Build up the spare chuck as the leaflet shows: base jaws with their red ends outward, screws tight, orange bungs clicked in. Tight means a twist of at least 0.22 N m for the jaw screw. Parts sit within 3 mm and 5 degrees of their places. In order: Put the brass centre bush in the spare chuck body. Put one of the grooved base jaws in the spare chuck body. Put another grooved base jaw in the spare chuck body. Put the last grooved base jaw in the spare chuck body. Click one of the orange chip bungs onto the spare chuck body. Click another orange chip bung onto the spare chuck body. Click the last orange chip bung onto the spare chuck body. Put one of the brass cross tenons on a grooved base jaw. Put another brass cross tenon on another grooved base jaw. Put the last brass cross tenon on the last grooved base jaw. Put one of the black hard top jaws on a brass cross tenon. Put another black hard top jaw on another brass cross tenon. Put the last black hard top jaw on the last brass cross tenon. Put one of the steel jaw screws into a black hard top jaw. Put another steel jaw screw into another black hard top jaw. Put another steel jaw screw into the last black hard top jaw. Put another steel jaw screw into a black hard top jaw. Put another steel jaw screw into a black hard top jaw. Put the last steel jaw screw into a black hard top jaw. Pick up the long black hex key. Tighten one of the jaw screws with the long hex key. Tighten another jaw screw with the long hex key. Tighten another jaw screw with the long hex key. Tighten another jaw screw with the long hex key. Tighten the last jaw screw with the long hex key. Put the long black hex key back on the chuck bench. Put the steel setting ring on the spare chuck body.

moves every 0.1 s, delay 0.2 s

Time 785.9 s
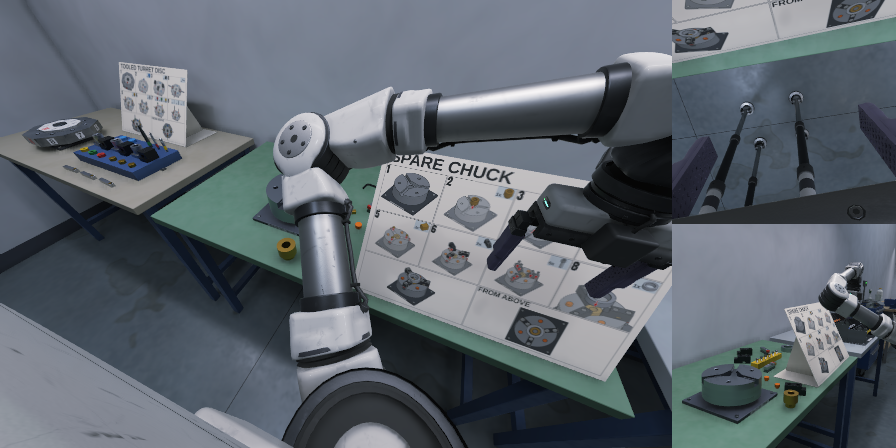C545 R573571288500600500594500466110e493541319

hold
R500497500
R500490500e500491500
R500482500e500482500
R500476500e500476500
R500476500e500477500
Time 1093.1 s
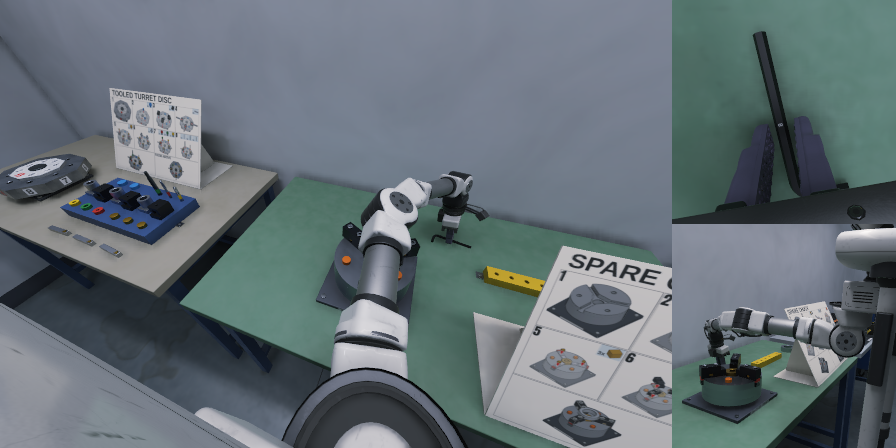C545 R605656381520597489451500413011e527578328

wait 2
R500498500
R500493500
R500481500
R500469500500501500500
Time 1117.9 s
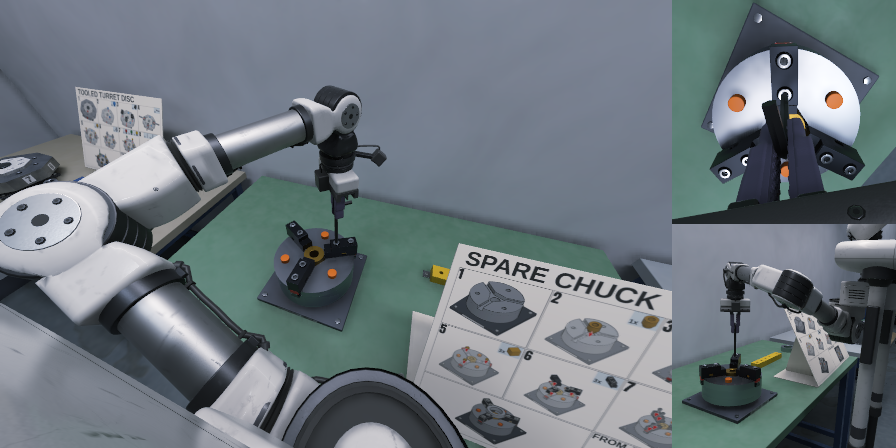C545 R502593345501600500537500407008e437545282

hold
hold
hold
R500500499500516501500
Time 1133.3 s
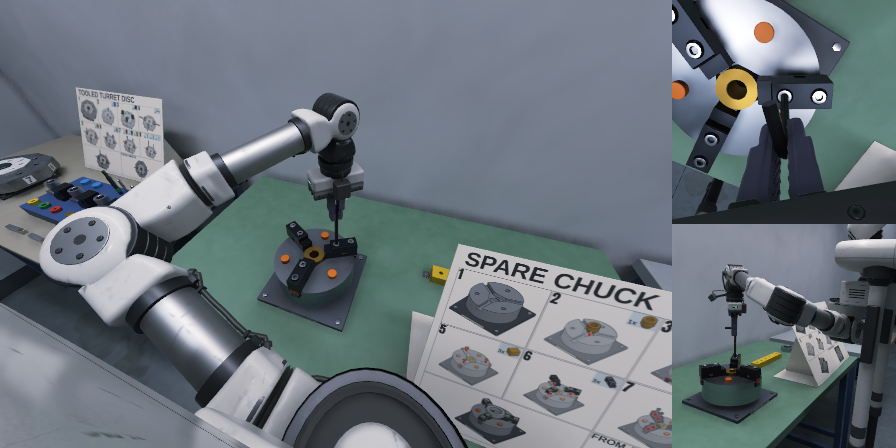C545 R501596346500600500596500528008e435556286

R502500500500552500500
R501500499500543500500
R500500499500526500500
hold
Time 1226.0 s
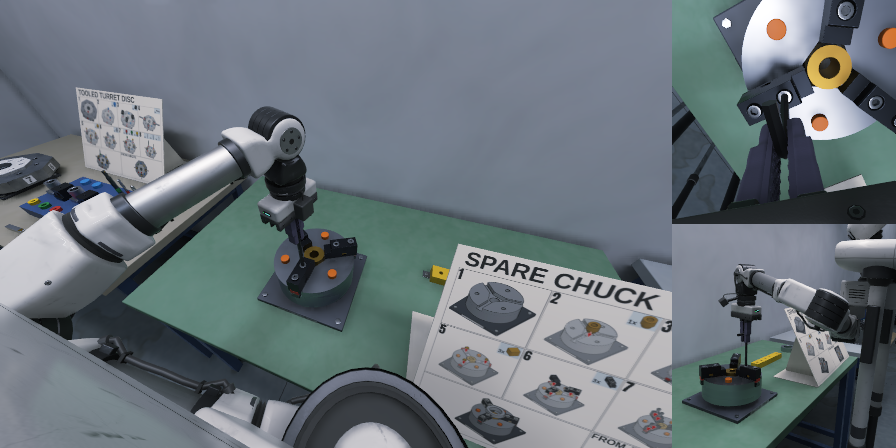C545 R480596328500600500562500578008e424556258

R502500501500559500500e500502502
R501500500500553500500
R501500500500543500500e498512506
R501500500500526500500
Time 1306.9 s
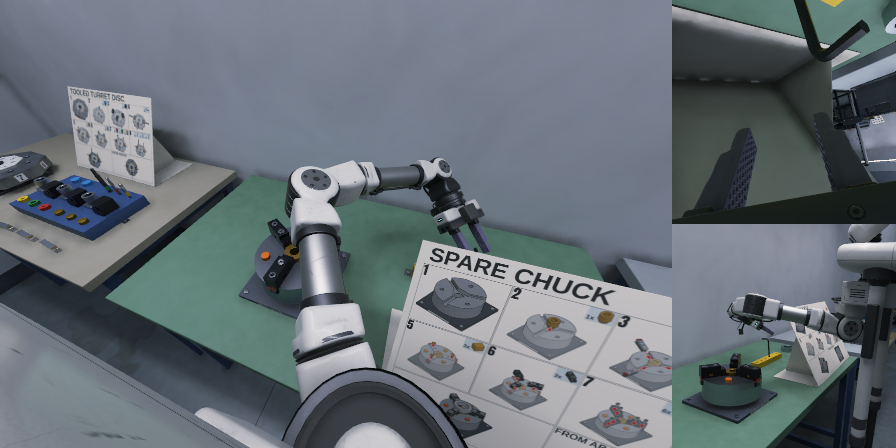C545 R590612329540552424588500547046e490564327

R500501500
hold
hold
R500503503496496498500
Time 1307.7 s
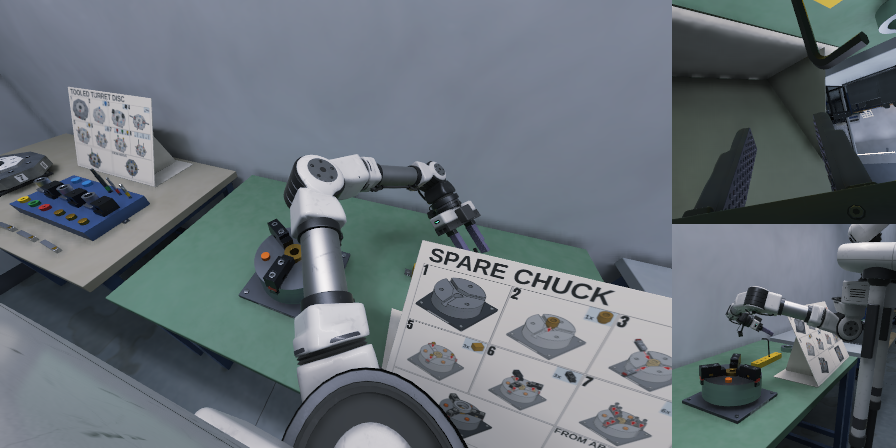C545 R590614331545547424586500551046e490561326

R498536518490484492500
R503532514495489495500
R505523509497493497500
R504511504
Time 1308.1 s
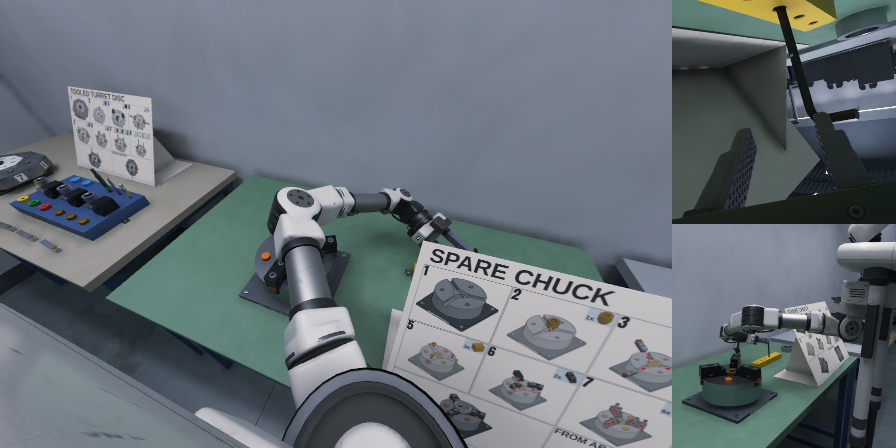C545 R587626337568526432571500571046e480579326

hold
hold
R500500500
R501500500
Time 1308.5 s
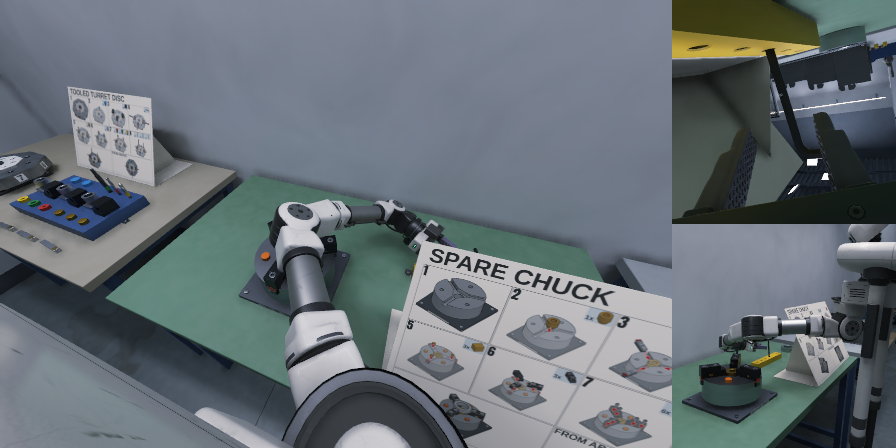C545 R589633340573522435566500575046e480585326

R503502498
R506504494e503499501
R510506490e504499501
R514507487
R514507487
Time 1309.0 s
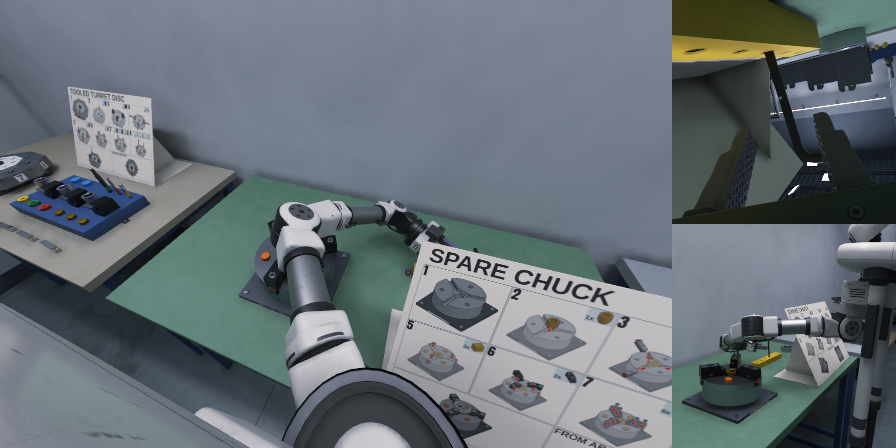C545 R590633339573522435566500575046e480585326

R512506488
R509503492501499500500
R506501495
R503500498500500500500
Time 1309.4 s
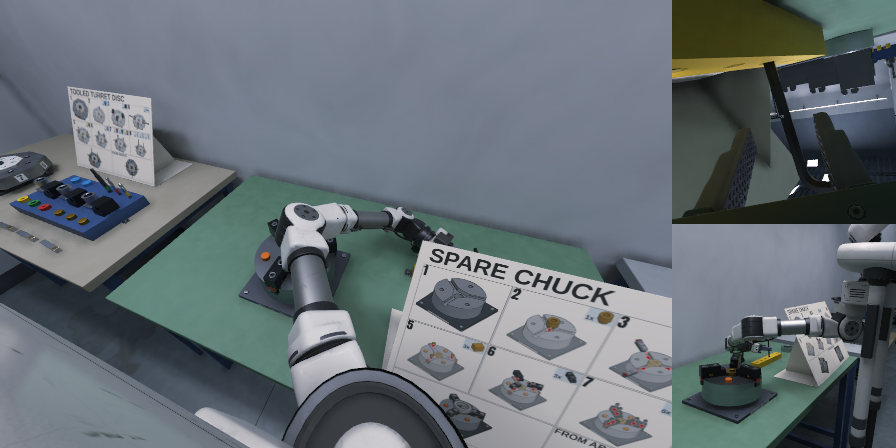C545 R595636334573522435566501575046e482587326

hold
hold
hold
R499500500500500500460
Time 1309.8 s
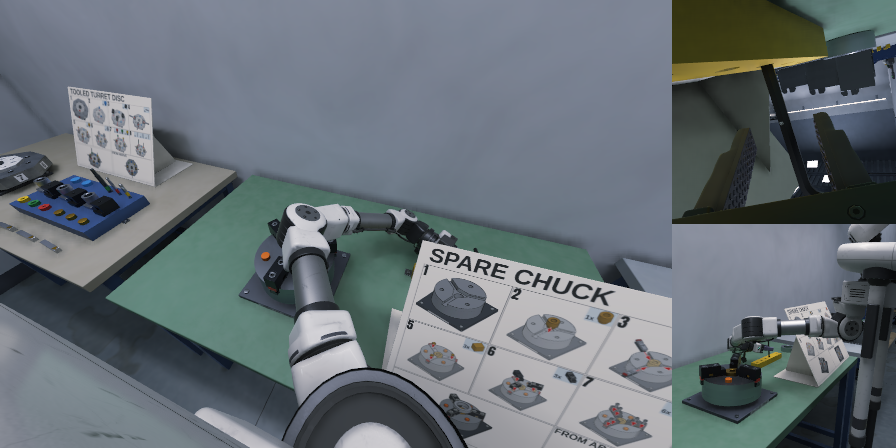C545 R597636333573522436566500575046e483587327

R499500500500500500460
R500500500500500500460
hold
R500500500500500500460
R500500500
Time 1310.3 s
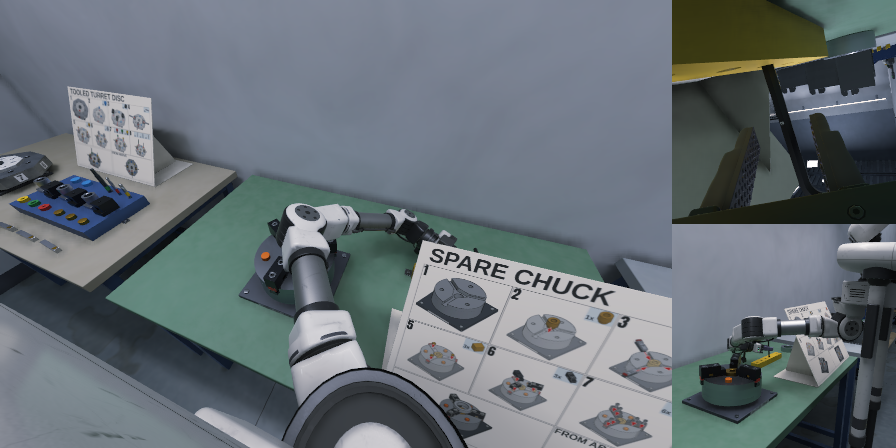C545 R597636333573522436566500575033e483587326

hold
hold
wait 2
R500497500
R500493500
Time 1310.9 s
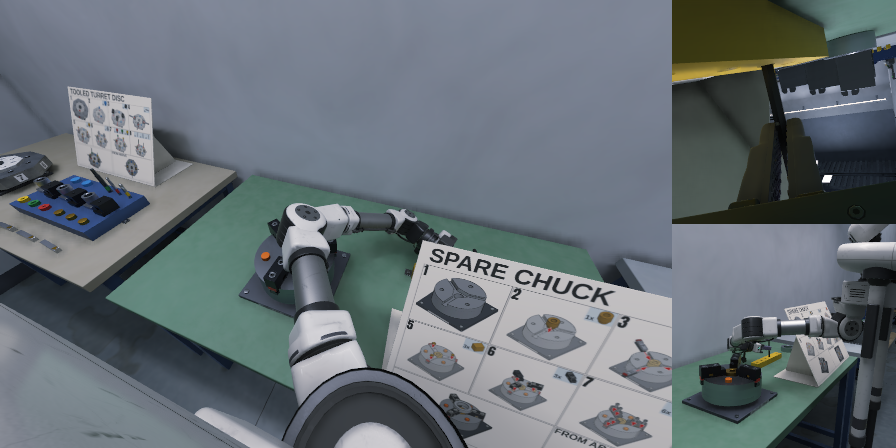C545 R597636332573522435566500575007e483587327

R500487500
R500482501
R500478503502499502500
R501477507505497505500e498469499
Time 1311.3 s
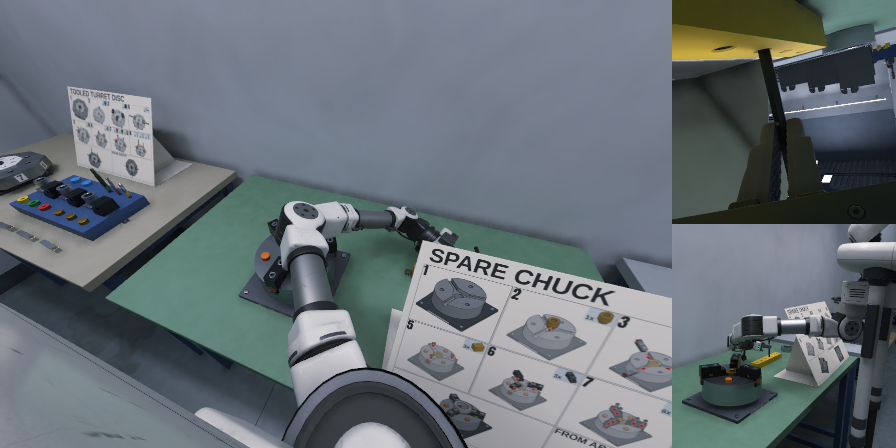C545 R597633333573523436566500575007e482585326

R501481516510493511500e499454497
R500488523513490517500e506443495
R500494527515486522500
R500496527516483526500e516433486
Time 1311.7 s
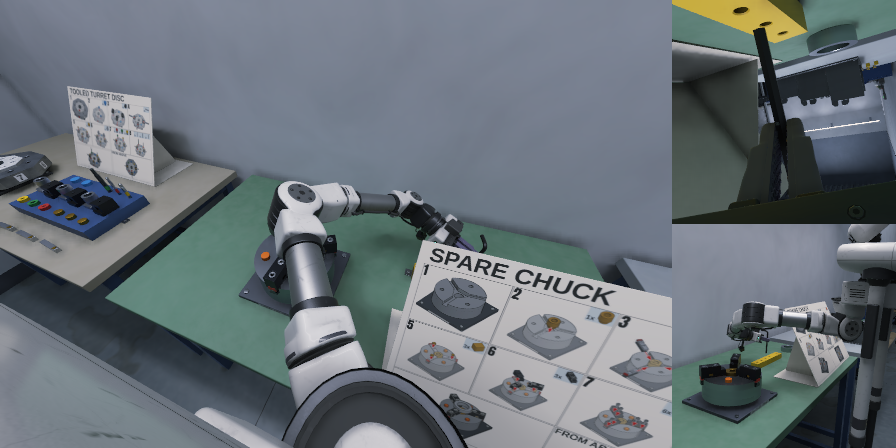C545 R597624337574537443561500579007e481573326

R500495524515478528500e518436482
R500495519512474527500e521441479
R497500512508472522500e517454481
R494506506504472517500e507474487
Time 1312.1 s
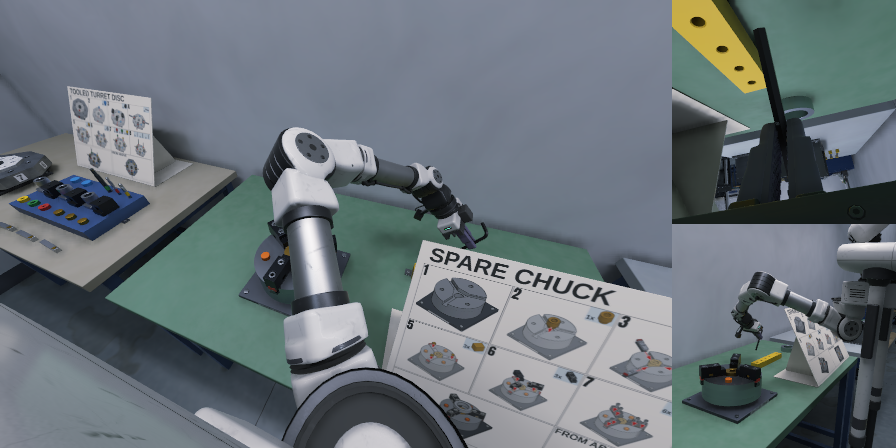C545 R597622348565572473537501593007e487547321

R491510502502473513500e498491494
R490511501501477508500e495498497
R490511501500482504500e495499498
R493508501500489501500e497500499
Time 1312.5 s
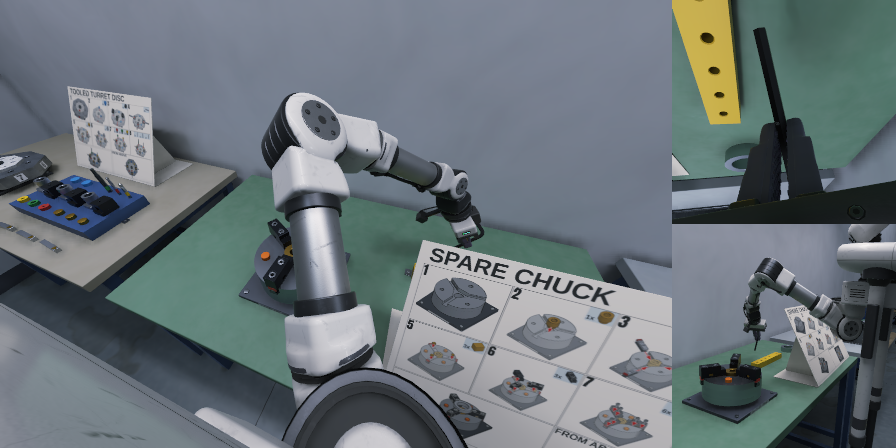C545 R594625350551586500500500600007e491534315

hold
hold
R500500499
hold
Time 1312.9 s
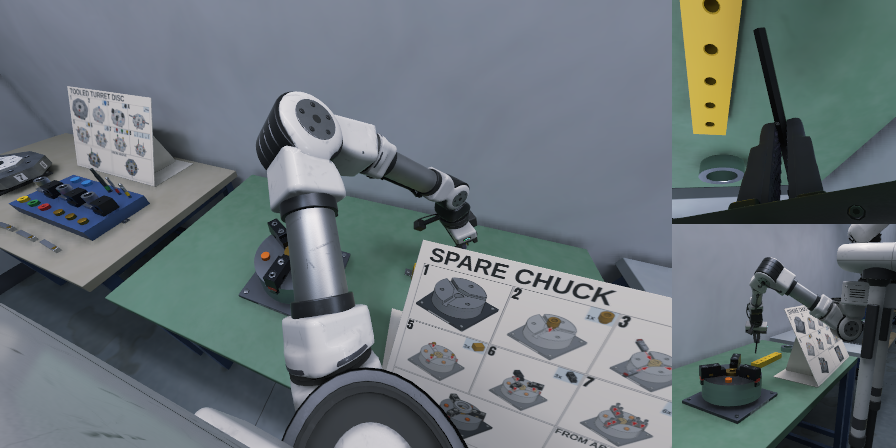C545 R592628350549587507487500599007e489534315

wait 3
R492499507499493505500e500501501
R483497514497484511500e501500501
R470495523494472518500e505500501
R461495528490462522500e508506505
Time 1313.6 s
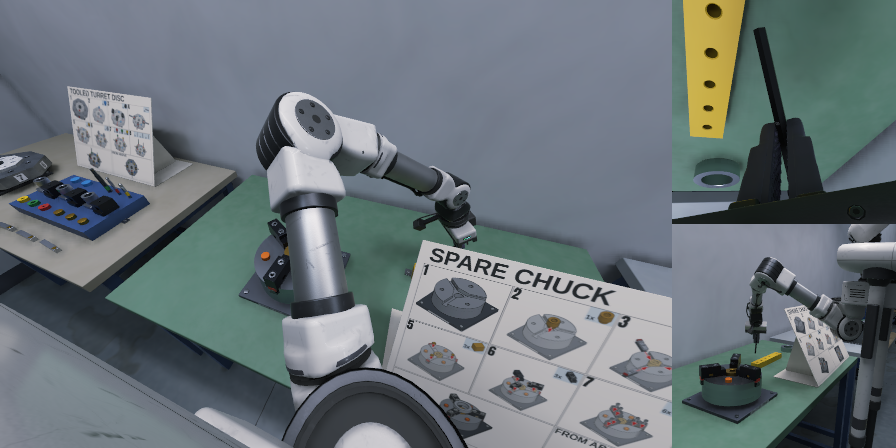C545 R590628352544589509480500598007e489534315

R458495529487455522500e506520513
R459497527485451520500e502534519
R462500523483449515500e498546522
R466504520483448511500e498542517
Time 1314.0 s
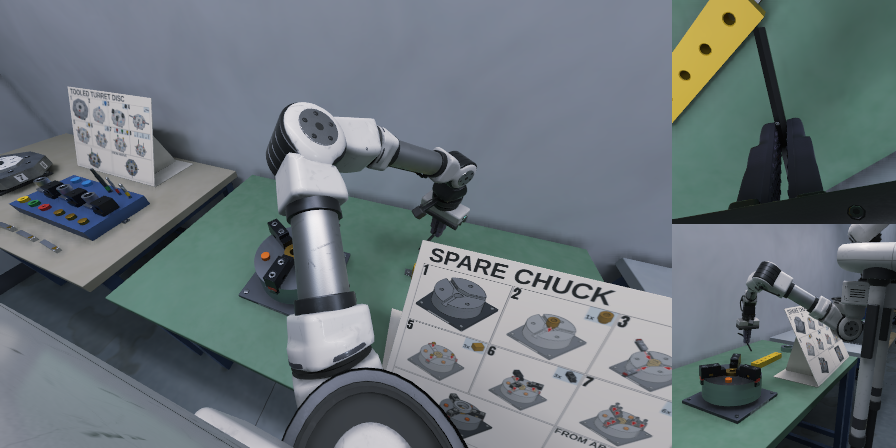C545 R575626363511599509432501573007e491538317

R470507518485448506500
R474509517487447503500
R477511518490446500500
R479515520493446498500
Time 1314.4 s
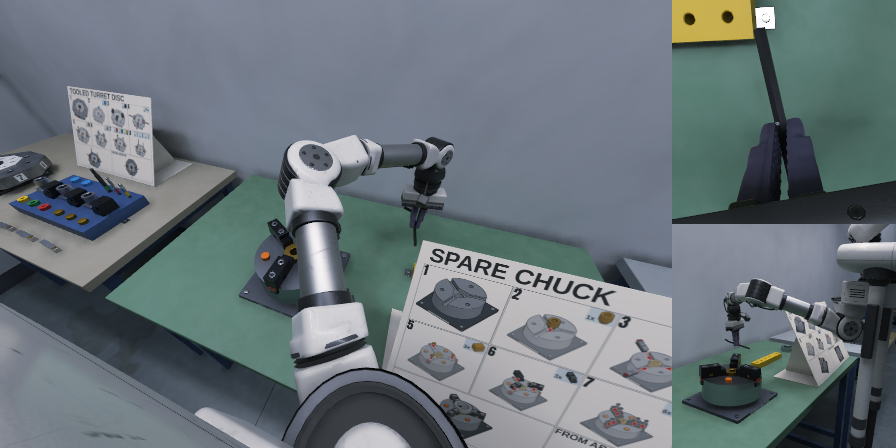C545 R561627370499599488400500507007e490553324

R480517522496447498500
R481518523498449498500
R486515519499459499500
R490511514500472500500
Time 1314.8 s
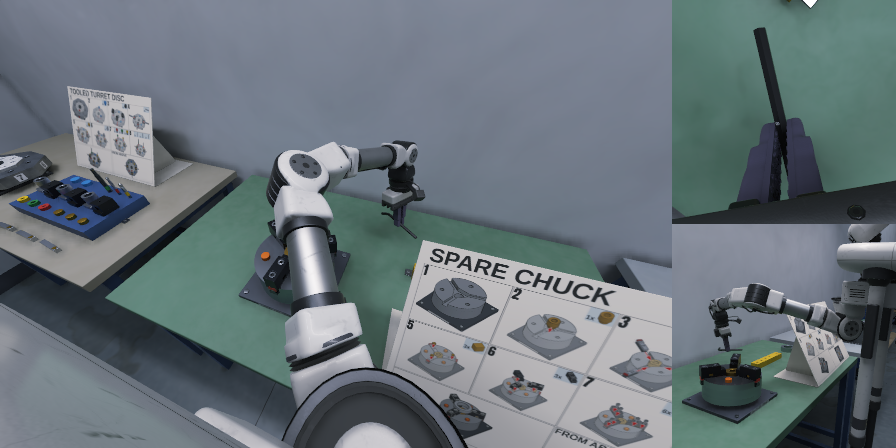C545 R552634379513598483423500436007e485557324

R495505507500486500500
hold
hold
hold
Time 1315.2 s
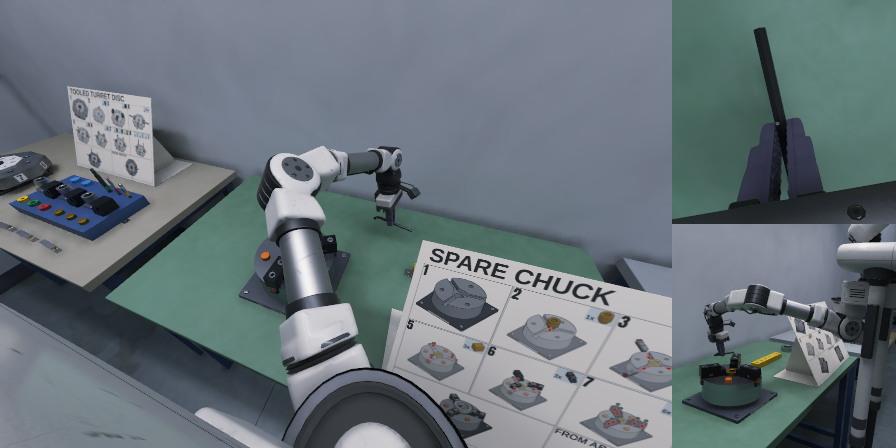C545 R549638384519597488450499413007e481558323

R500505500
R500512500500500499500
R500520500499500498500
R500526500499500498500
R500528500499500498500
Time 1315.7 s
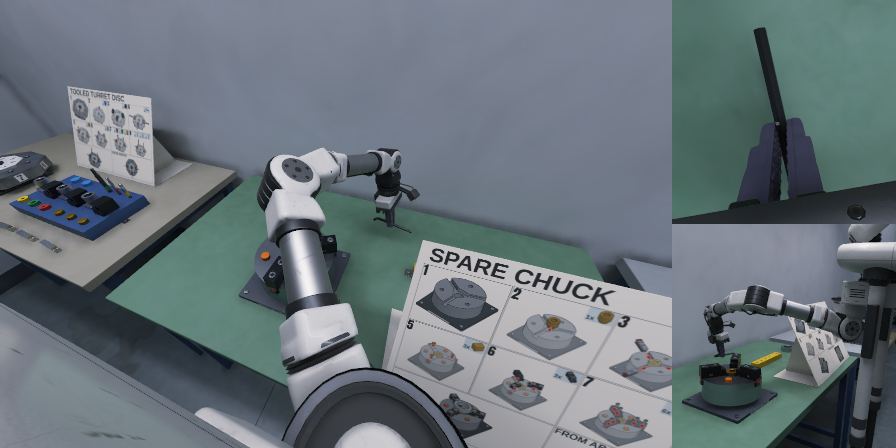C545 R549640384520597489450500413007e481559323

R500526500499500498500
R499521500
R500516500500500499500
R500510500
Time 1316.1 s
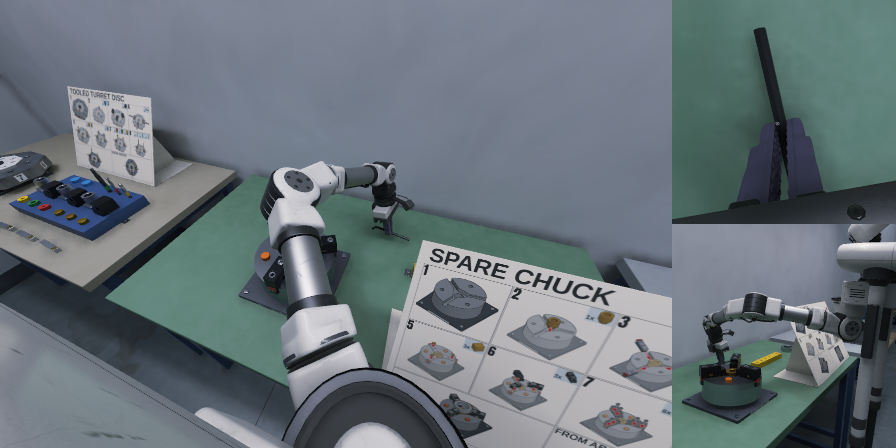C545 R549651384522597487450500413007e480566324

R500506500
hold
hold
hold
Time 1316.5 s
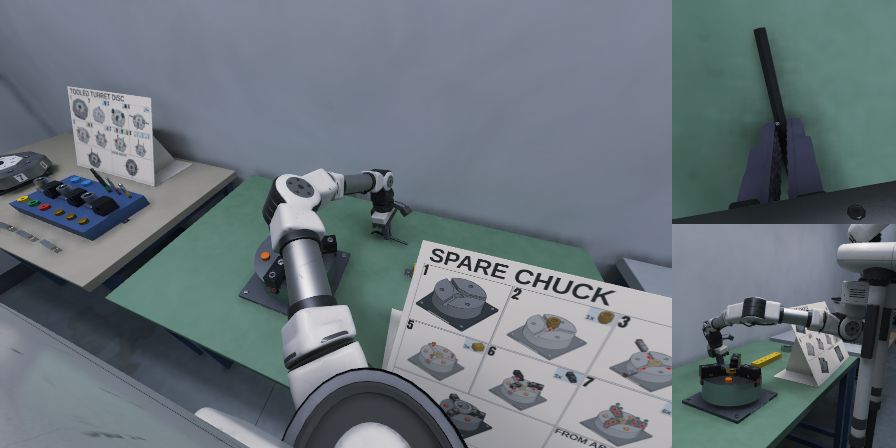C545 R549656384523596487450500413007e480569325

R500500500
hold
hold
R500500500500500500513
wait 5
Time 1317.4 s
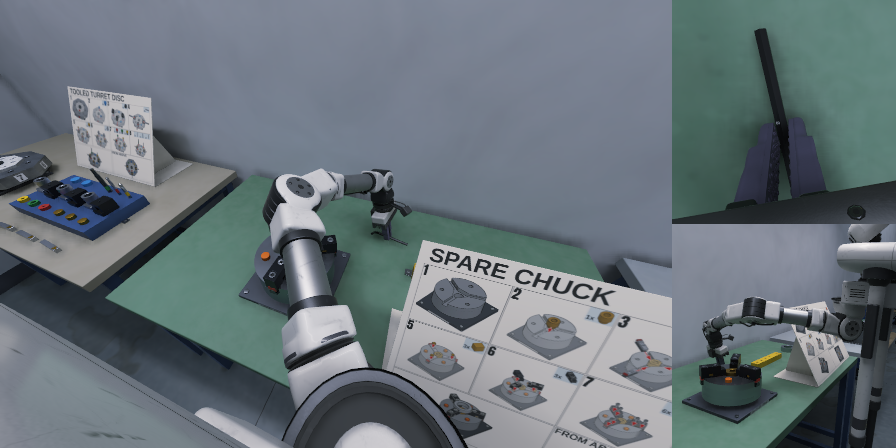C545 R549655384523596487450500413017e480569325

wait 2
R500493500
R500484500
R499469499500499500500
R495460497500498501500
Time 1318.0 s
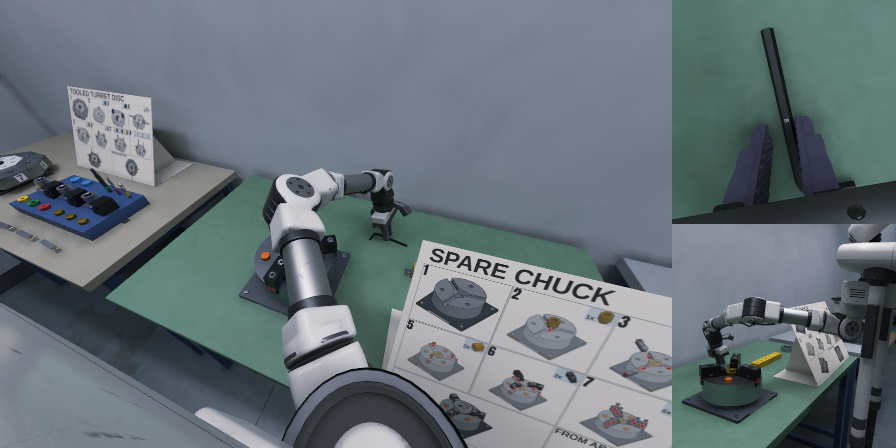C545 R549655384523596487450500413020e480568325

R482458497502496504500
R466463498504494507540
R452466505504493508540e477474482
R442467512503493508540e475486484
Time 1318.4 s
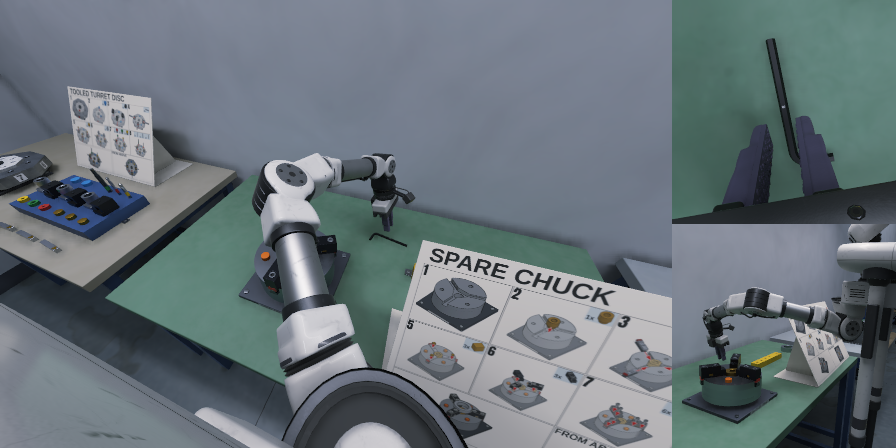C545 R546640383521597489453500412020e477559322

R438467518503494508540e475496486
R438466520503494508540e479500489
R440466518503494509540e484498490
R443467515503493510540e487499492
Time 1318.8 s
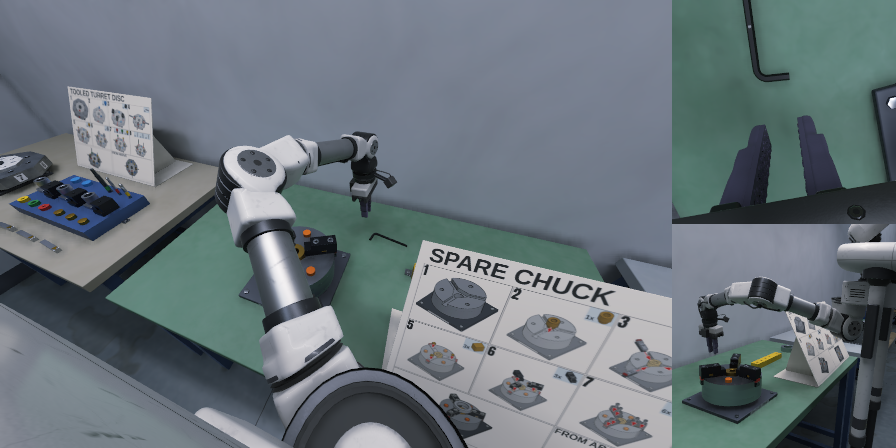C545 R523626387511599496461500408030e467551315

R457475509503493510540e491497493
R471484503503494509540e494498496
R486492500502496506539
hold
